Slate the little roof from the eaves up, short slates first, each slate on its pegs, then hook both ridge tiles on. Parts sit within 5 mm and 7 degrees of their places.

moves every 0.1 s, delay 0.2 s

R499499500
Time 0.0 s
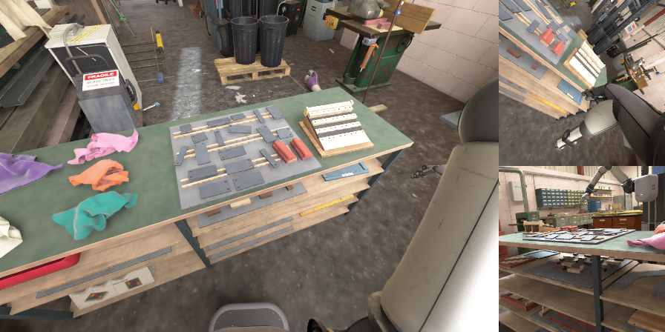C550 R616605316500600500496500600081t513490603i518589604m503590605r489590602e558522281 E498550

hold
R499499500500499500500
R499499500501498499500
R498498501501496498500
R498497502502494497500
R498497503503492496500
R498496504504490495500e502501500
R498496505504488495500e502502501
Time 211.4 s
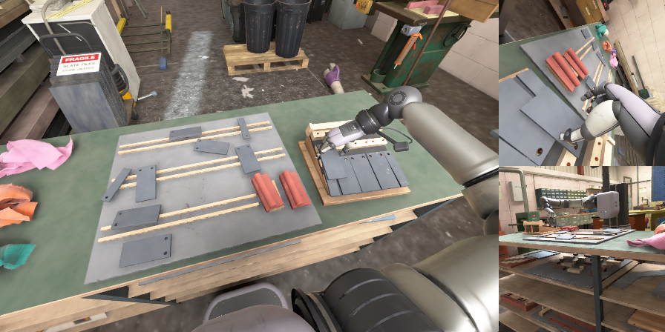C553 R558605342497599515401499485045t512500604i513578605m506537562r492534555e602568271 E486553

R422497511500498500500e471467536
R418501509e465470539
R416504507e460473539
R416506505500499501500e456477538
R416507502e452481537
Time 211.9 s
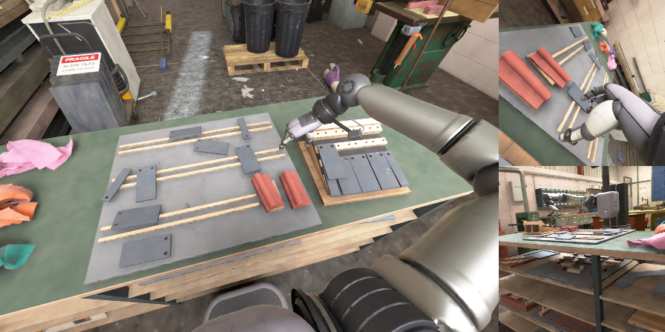C553 R530602347497599515401500483045t512500604i513578605m506537562r492534555e592554285 E486553

R416508500500499501500e448484535
R416509497500499500500e445488533
R416509494
R416510492501498500500
R416510489
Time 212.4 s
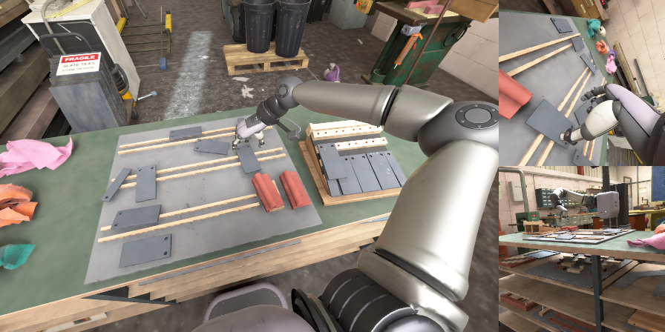C553 R495605348497599514402500482045t512500604i513578605m506537562r492534555e572545300 E486553

R417511487
R418511484500499501500
R419512481500499501500
R419512477500498501500
R421513474
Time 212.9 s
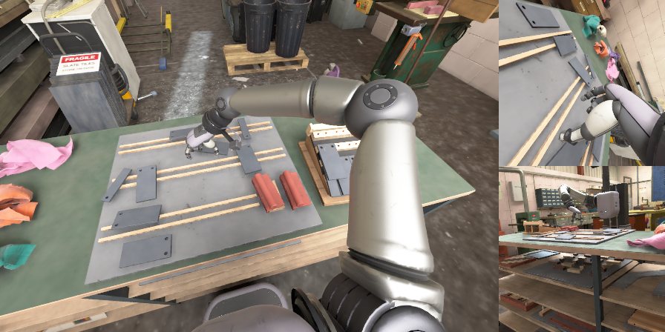C553 R461610344498599514402500480045t512500604i513578605m506537562r492534555e545543309 E486553

R426513471
R435513471501499500500
R449512474501498500500
R464511479
R478508486500499501500
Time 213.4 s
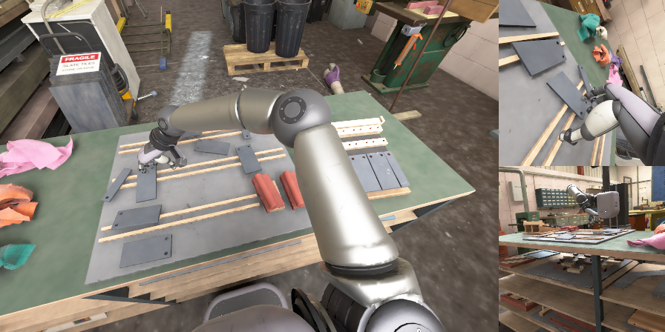C553 R430615334497599514402500478045t512500604i513578605m506537562r492534555e518547308 E486553

hold
hold
R499500498
R500500499
hold
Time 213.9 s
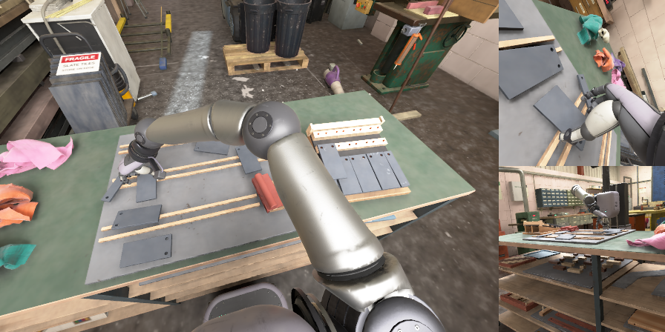C553 R420619328497599514403500477045t512500604i513578605m506537562r492534555e509550306 E486553

hold
R501502500499500500500
R502505500498500500500
R502508500
R501509500
R501510500
R500511499
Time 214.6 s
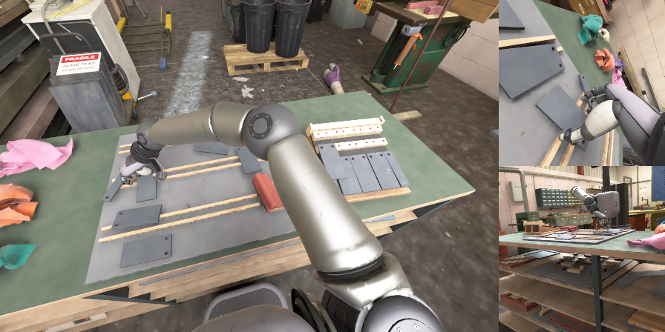C553 R420620328496599512403499476045t512500604i513578605m506537562r492534555e509552306 E486553

R500509499
R500506499
R500503499
hold
hold
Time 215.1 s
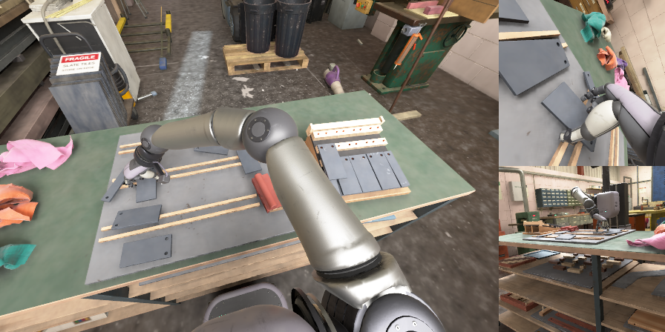C553 R420624329496599512403499477045t512500604i513578605m506537562r492534555e509554307 E486553

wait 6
Rt500505500i499494500
hold
hold
Rt500504500i501500500
Rt500504500i500501500
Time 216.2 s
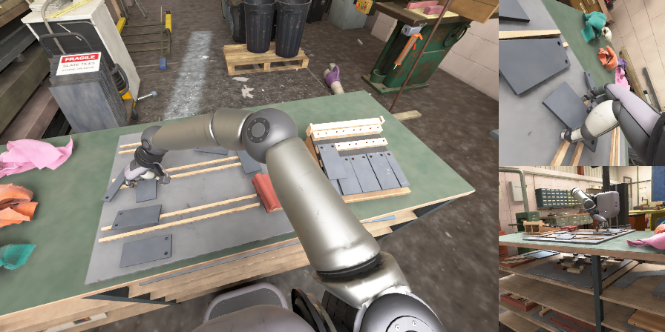C553 R420625329496599512403499476040t512503604i512575605m506537562r492534555e509554307 E486553

Rt501500500i500499500
Rt500506500i500491500m500500499
Rt501512500i501484500m500500497r500500498
Rt501518499i502481498
Rm500500497r500500497
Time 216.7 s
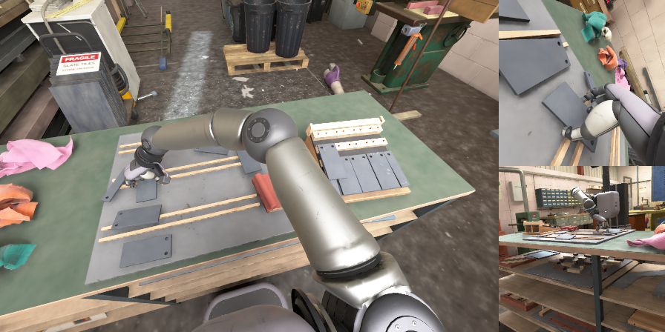C553 R420625329496599512403499476037t513505604i512573605m506537562r492534555e509554307 E486553

Rt501519498i501482498m500500497
Rt501520498r500500498
Ri501483498m500500497r500500498
Rt501519498r500500498
R501498499
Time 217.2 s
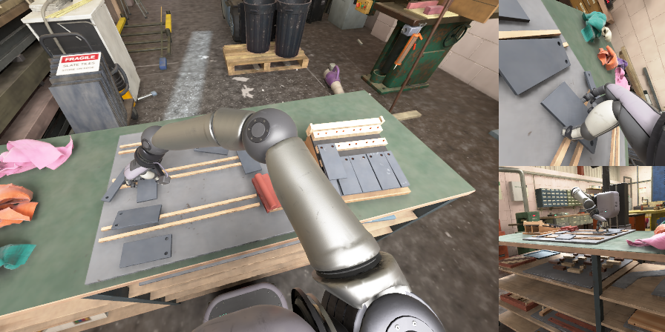C553 R420625329496599512403499477035t513506605i513571605m506537557r492534552e509554307 E486553

R502495499m500500498r500500498
R506491499
R513486500
R524483501499501500500i501482498m500501498r500501498
R537481502
